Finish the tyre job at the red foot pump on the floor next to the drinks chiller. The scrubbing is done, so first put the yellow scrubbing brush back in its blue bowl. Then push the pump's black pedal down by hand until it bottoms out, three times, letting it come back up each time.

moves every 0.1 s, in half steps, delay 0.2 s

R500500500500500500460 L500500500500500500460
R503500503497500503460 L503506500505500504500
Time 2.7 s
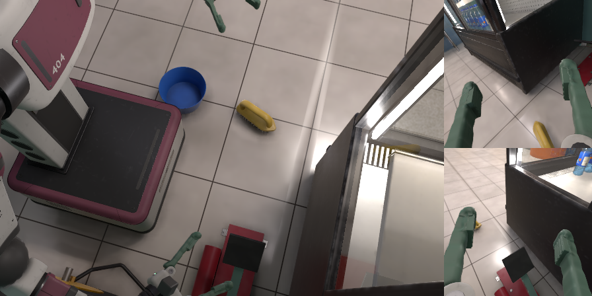C569 R498712270577527558555520419100e405684267 L516719421560518422420507440100e433679449

R508498506494500511460 L506514499511500509500
R519494518488500518500 L514530496522500518500
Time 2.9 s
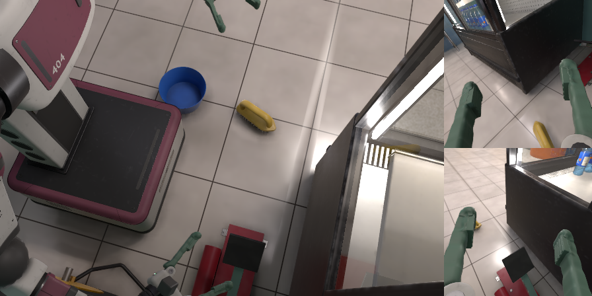C569 R498712270577527558555520419100e405684267 L516719421560519422420507440100e433679449

R530490529480500528460 L522550492533500526500
R546480542481508531460 L535568482533492529500
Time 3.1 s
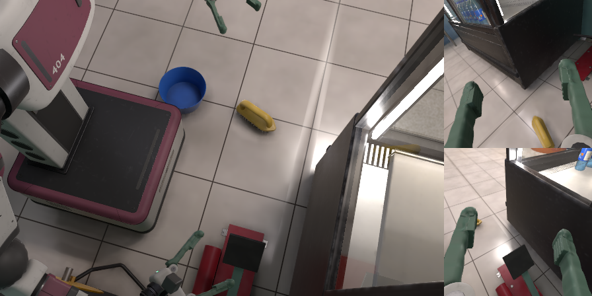C569 R500712272574536557553520418091e406684266 L517723420558530424420506441091e434678450

R559468558484520526460 L551584469529478528500
R564458567491528518460 L555584460518470522500
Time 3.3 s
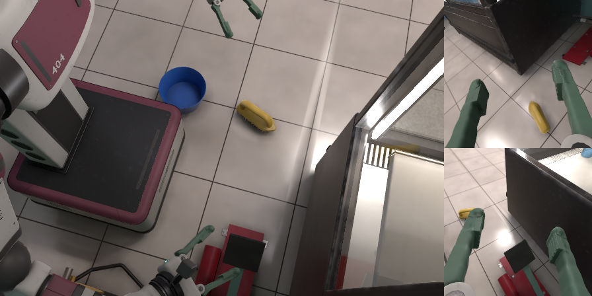C569 R503711275571546553550519416078e407683265 L520728419556542428420506441078e435678450

R563452569498532509460 L552572454506470515500
R558452562502534501460 L541554461502474510500
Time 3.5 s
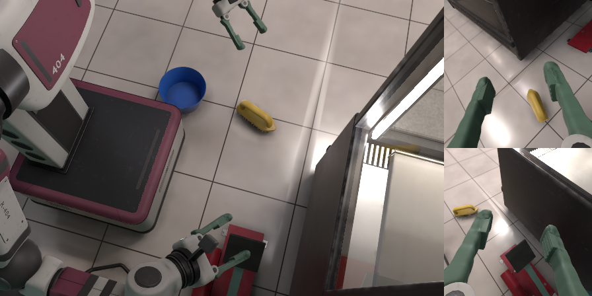C569 R511707282571555544541519411060e412684266 L526738415558554439426504433061e440681446

R551456554504532498460 L527534473502482507500
R539464541505524497463 L514518486500490503500
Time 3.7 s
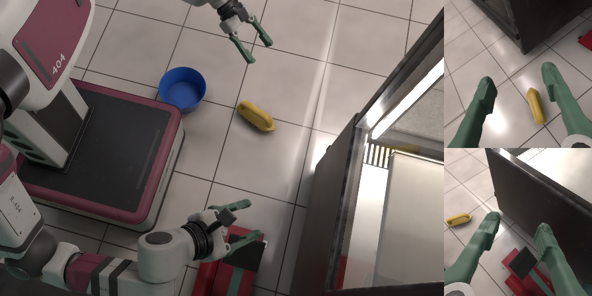C569 R519700291577556531525519405037e420688273 L533746409563558447435501424060e445687436

R524474527504516498500
R512486514501510498500
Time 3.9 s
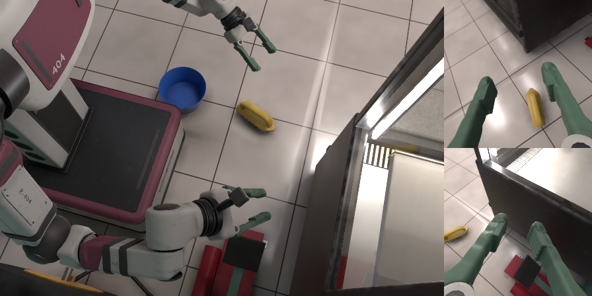C569 R523697295580555526517520404024e423689277 L534748407564558450438500422060e446688434

L500500500502500501500
hold
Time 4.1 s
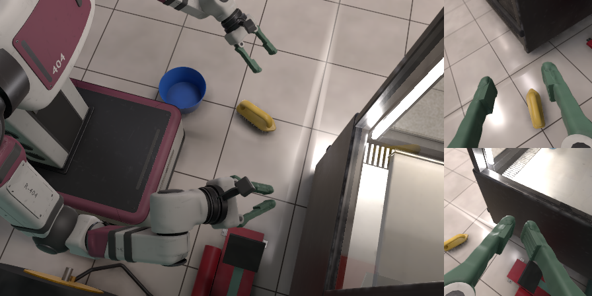C569 R525694298581554521511521403001e426690282 L535749407564558450439500421060e447688433

R500500500
hold
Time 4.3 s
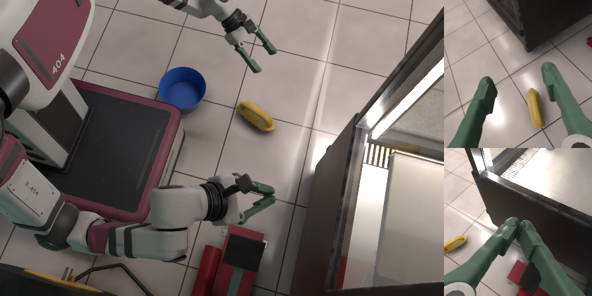C569 R525694298582554521511521403000e426690283 L535749407564559451439500421060e447688433

R500502500 L500502500
R500510500e500510500 L500508500e498510499
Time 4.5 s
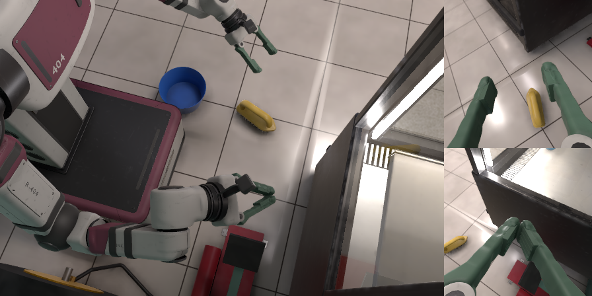C569 R525694298582554521511521403000e426690283 L535749407564559451439500421060e447688433

R500518500e500520500 L498518499e497520500
R500526500e501528498 L500526500e499528502
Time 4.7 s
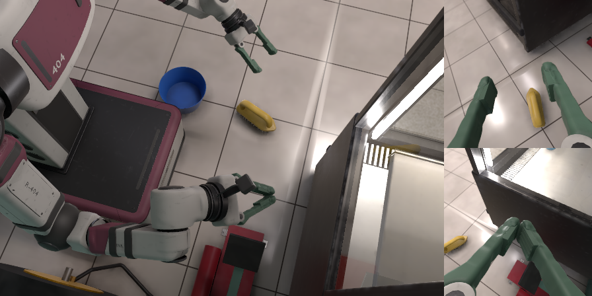C569 R525695298582554521511521403000e426690283 L535749407564559451439500421060e447688433

R500534500e500534500 L500534500e500536500
R500542500e499540502 L500542500e501540498
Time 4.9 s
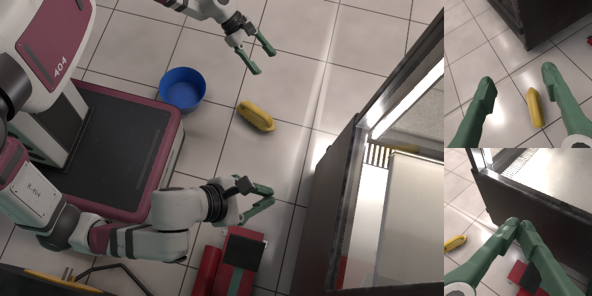C569 R525697298582554521511521403000e426692283 L535752407564559451439500421060e447690433

R500548500e497542503 L500548500e502542494
R500550500e496542505 L500548500e504542495
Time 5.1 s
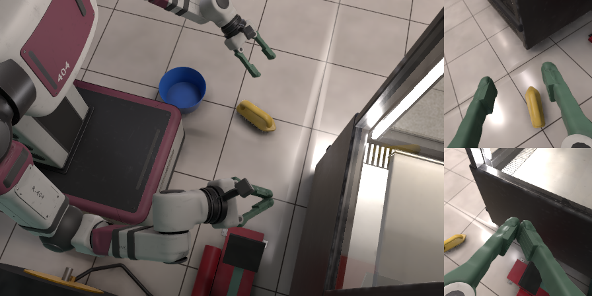C569 R525702298582554521511521403000e426696283 L535756407564559451439500421060e447694433

R500542500e499540502 L500542500e501540498
R500538500e500540500 L500540500e500540500
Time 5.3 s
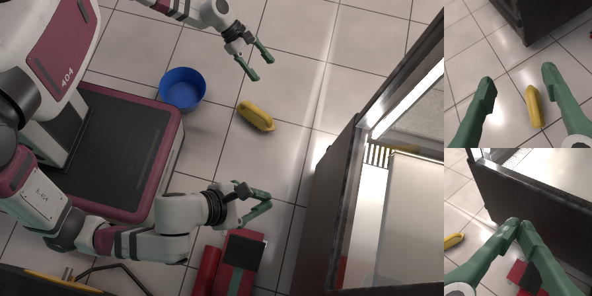C569 R525707298581554521511521403000e426701283 L535762407564559451439500421060e447699433

R500538500e500540500 L499540502e500540500
R500540500e500540500 L500540500e500540500
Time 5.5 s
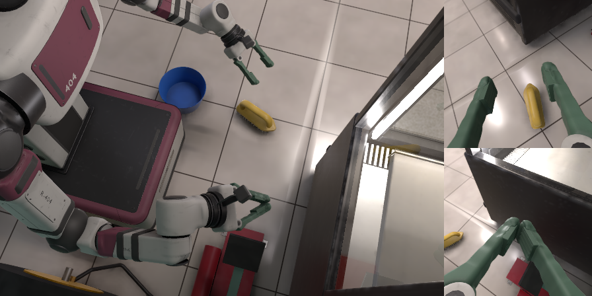C569 R525712298582554521511521403000e425706283 L535766407564559451439500421060e448704432

R500542500e500540500 L500540500e500540500
R500540500e500540500 L500538500e500540500
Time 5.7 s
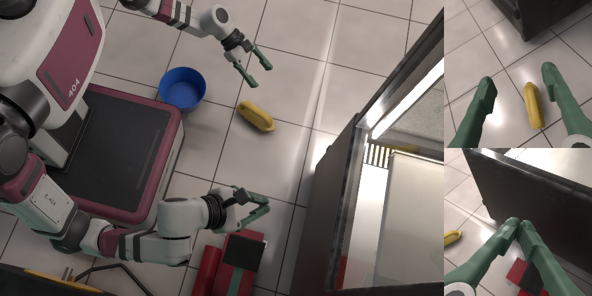C569 R525717298582554521511521403000e425710283 L535771407564559451439500421060e448708432

R500536500e501538498 L500536500e499538502
R500538500e500538500 L499540502e500540500
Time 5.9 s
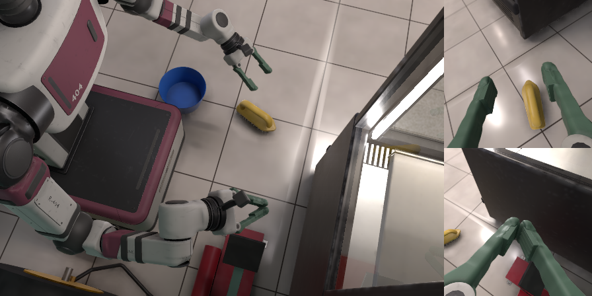C569 R525722298581554521511521403000e425717283 L535777407564559451439500421060e448715432

R500538500e500540500 L499540502e500540500
R500536500e501540498 L500536500e499540502
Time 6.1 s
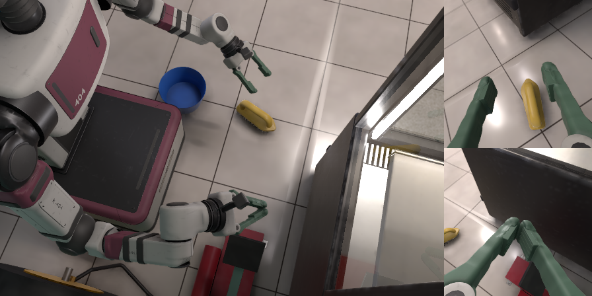C569 R525725298582554521511521403000e425719283 L535780407564559451439500421060e447717432

R500538500e500540500 L500538500e500540500
R500540500e500540500 L500540500e500540500
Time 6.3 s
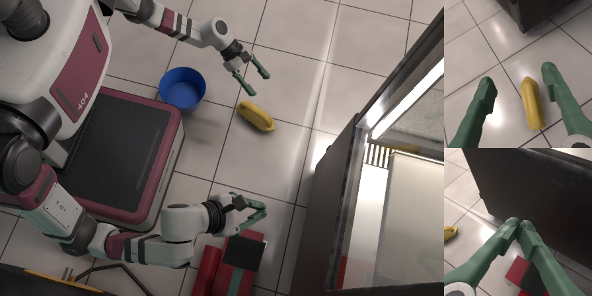C569 R525730298582554521511521403000e425723283 L535784407564559451439500421060e447722432

R500540500e500540500 L501540498e501540498
R500540500e500540500 L500540500e501540498
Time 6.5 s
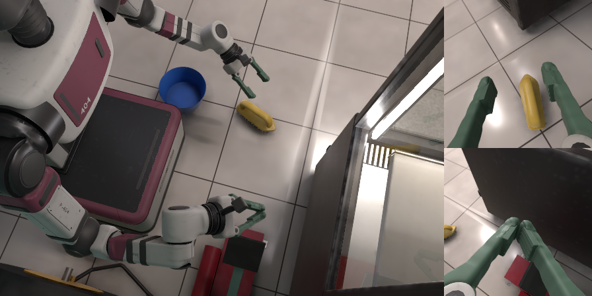C569 R525734298582554521511521403000e426728283 L534789407564559451439500421060e447726432

R500540500e500540500 L500540500e500540500
R500538500e500540500 L500538500e500540500
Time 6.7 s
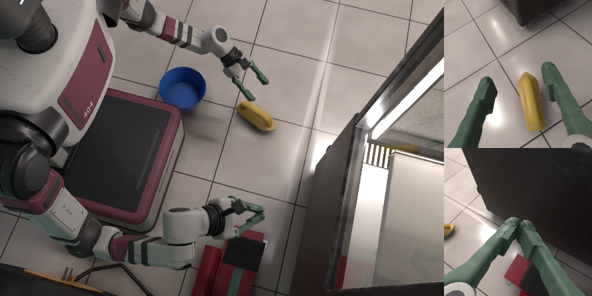C569 R525739298582554521511521403000e426732283 L535793407564559451439500421060e447730432

R500536500e500538500 L500536500e499538502
R500538500e500538500 L499538502e500538500
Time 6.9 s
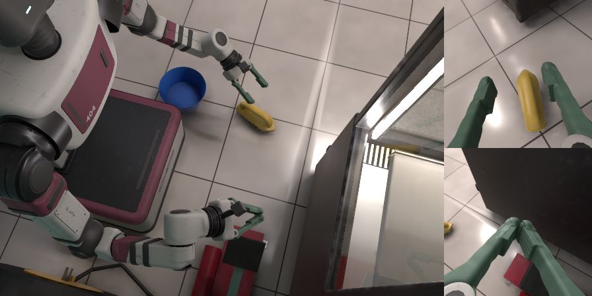C569 R525743298582554521511521403000e426737283 L535798407564559451439500421060e447735432

R500538500e500538500 L500538500e500538500
R500538500e498538499 L500538500e500540500
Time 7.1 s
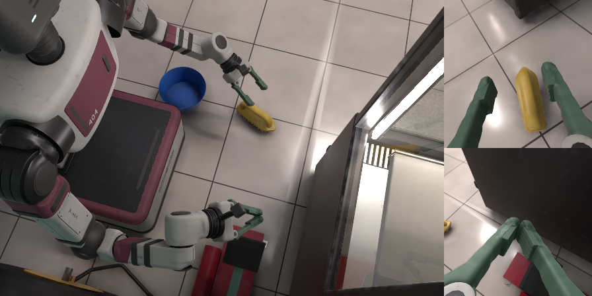C569 R525748298582554521511521403000e426741283 L535802407564559451439500421060e447739432

R500538500e498540499 L500538500e500540500
R500536500e501540498 L500536500e499540502
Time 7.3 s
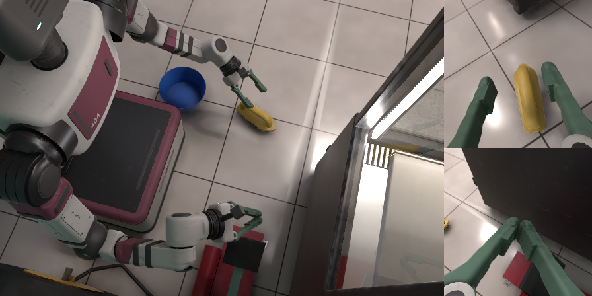C569 R525752298582554521511521403000e426745283 L535806407564559451439500421060e447744432

R500530500e504538495 L500530500e496538505
R500522500e504532495 L500522500e495532506
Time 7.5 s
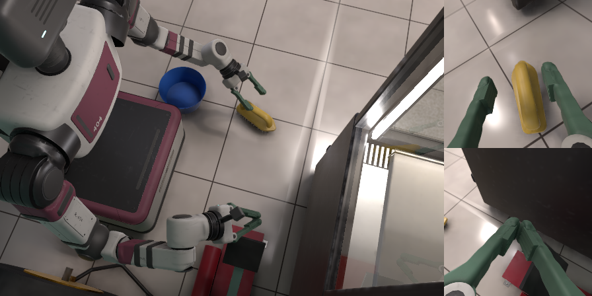C569 R525756298582554521511521403000e426750283 L535811407564559451439500421060e447748432

R500514500e503518497 L500514500e497518503
hold
